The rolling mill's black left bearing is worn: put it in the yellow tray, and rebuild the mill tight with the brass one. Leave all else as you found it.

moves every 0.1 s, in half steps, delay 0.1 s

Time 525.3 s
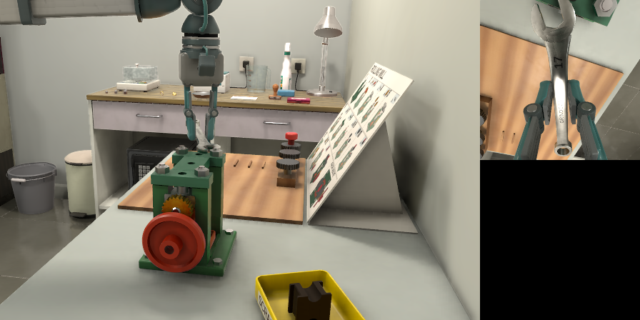C516 R477542444500600500402500478018e453487441

R504498489
R504500489
R506500489
R506500489
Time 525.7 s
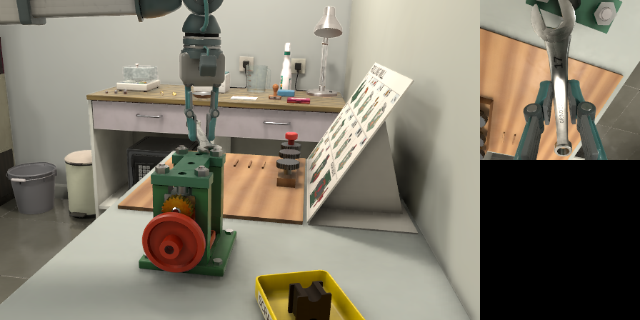C516 R478542442500600500402500478018e453487439

R508500488
R506500487
R506498489
R506498489
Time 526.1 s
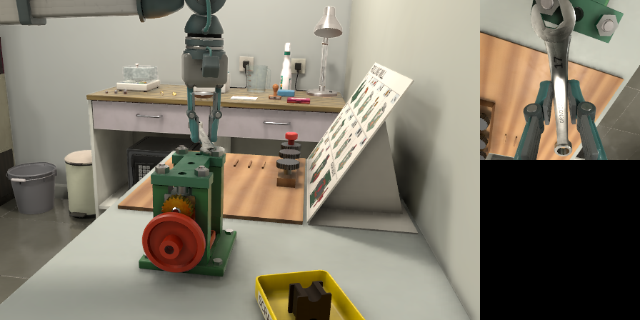C516 R479542440500600500402500478018e454487438

R506498489
R506500489
R504500491
hold
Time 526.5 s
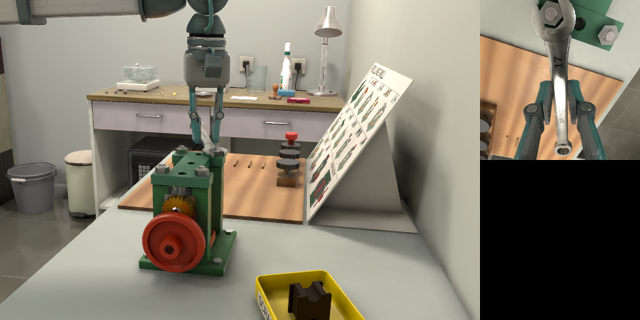C516 R480542438500600500402500478018e455487436

hold
R506498501500510500500
R515498501500520500500
R523498502500532500500
R527500503500540498500
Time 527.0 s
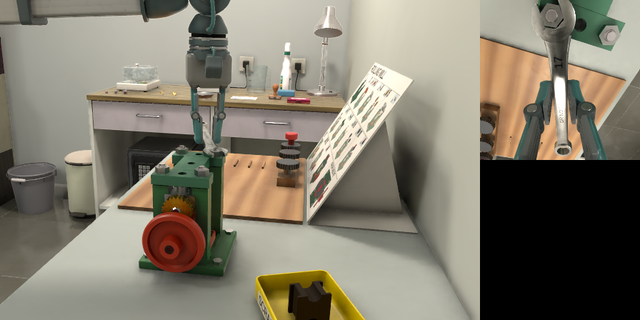C516 R481542438499600500401500483018e457487436

R531500500500546498500
R535500499498548498500
R536500497500550498500
R535500493500550498500
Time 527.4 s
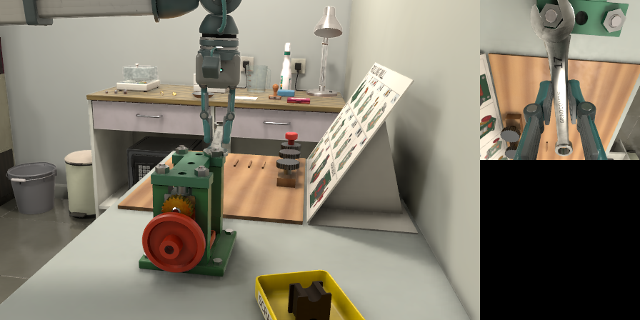C516 R486542438499600500400499507018e461487436

R537500491500550498500
R537500489500550498500
R536500487500550498500
R535500483498550498500
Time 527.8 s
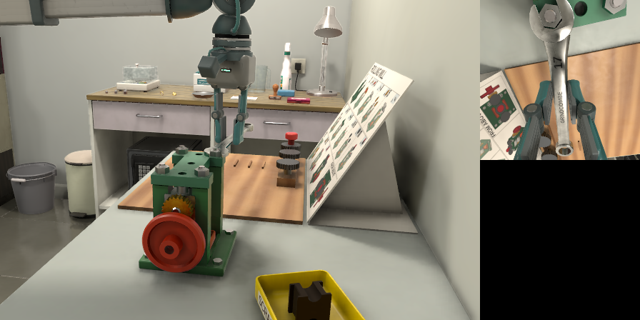C516 R491542438499600500406499534018e467487435

R537500481498550498500
R535500479498550498500
R532500477498546498500
R526500479498538498500
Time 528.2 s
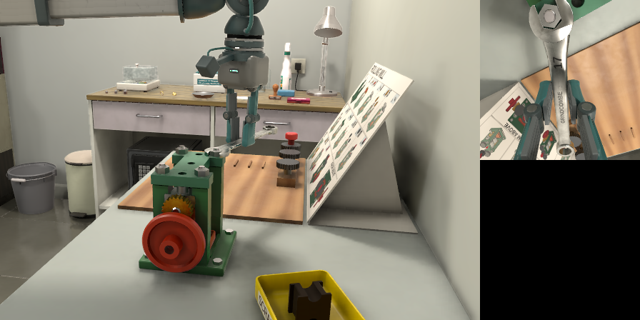C516 R496542436499600500418499558018e472487433

R521500484497528496500
hold
hold
hold
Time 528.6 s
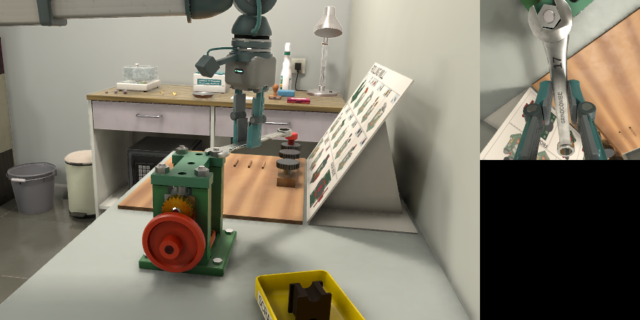C516 R498542434499600501428499569018e474487432

R507500493498502498500
R504498497498496498500
R500498500500492498500
R498496500500492498500
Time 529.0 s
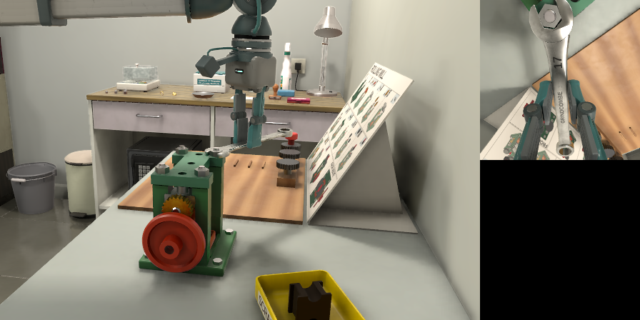C516 R498542434499600500427499568018e474487432

R498490500500492498500
R496478499
R495458497
R486444492498496500500
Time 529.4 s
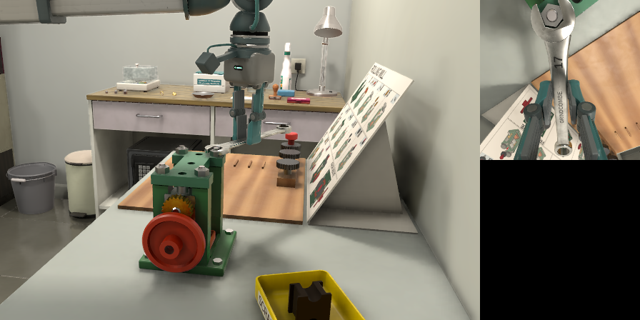C516 R498540434500600500424500565018e473486432

R459448477500488500500
R427464461500480500500
R402486446500474500500
R391498440500470500500
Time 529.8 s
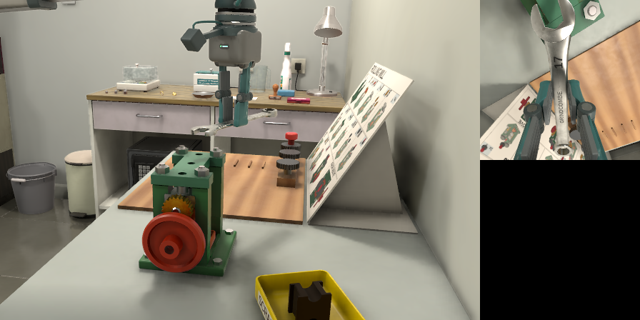C516 R490533430500600500419500559018e467479430

R388506438500468500500
R388510438500468500500
R389518440500470500500
R393530441498470500500
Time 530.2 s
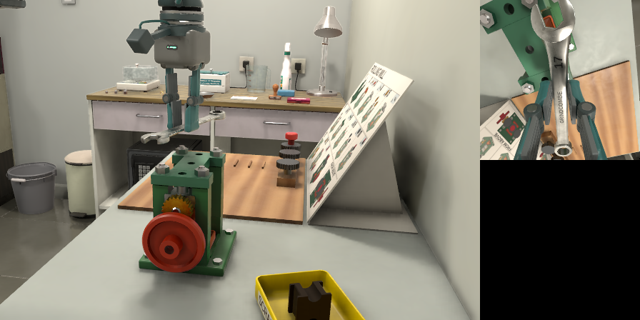C516 R470534419500600500410500543018e448479420

R404554447498474502500
R420578454500478502500
R436598464500482500500
R443610468500484500500
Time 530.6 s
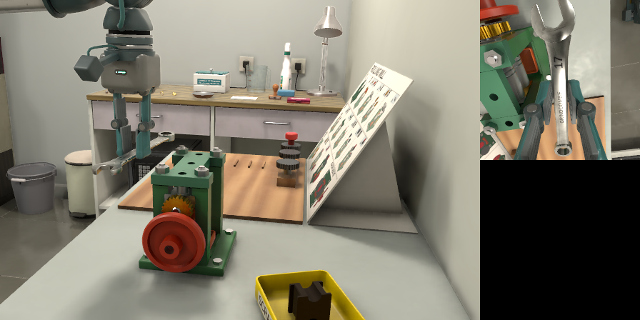C516 R454544410500600500404500529018e431487413

R448614471500486500500
R452612475500486500500
R461604479500490500500
R473594485500492500500
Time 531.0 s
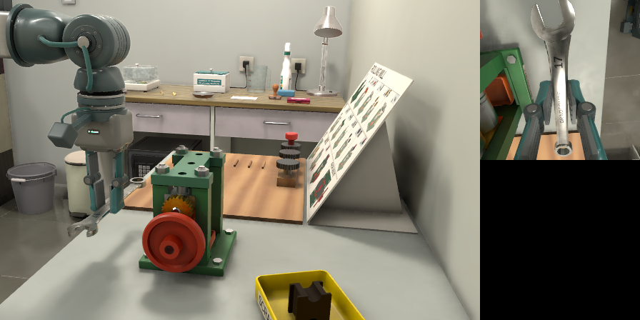C516 R445564405500600500402500520018e421503408

R484574491
R493554497
R498528498
hold
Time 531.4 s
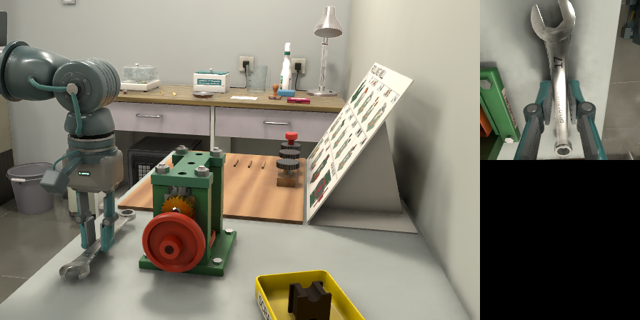C516 R442576404500600500402500517018e418515407

R500502500
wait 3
R500502500
R500504500
R500506500
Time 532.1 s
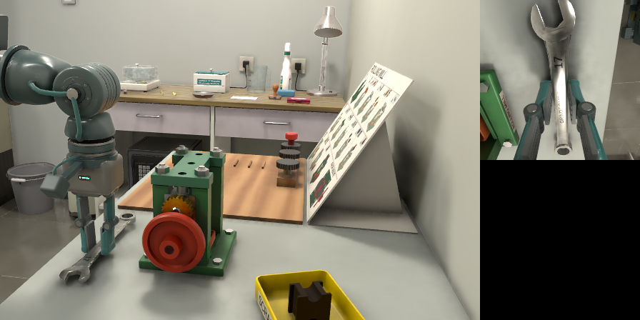C516 R442577404500600500402500518018e418516407

R500508500
R500508500
R500508500
hold
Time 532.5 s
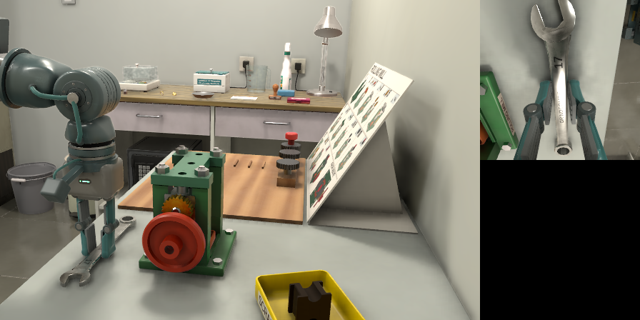C516 R442579404500600500402500518018e418518407

R500500500
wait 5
R500500500500500500512
hold
hold
